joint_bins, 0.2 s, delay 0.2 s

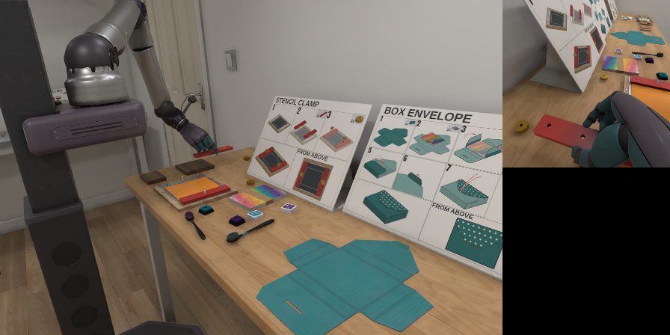R joints -55 66 -5 94 124 -53 22, 460 235 77, 55 1 -84, 0 -100 0, 19, tips 16 23 124, 15 69 125, 7 45 63, -10 43 56, -22 42 51. Torso joints 817. Base. Camera -90 -925 419, 50 81 -32, 83 -55 -8

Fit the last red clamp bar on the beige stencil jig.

115 126 125 156 121 142 156 10 128 128 128 128 128 128 128 128 128 128 128 128 128 128 128 129 128 128 128
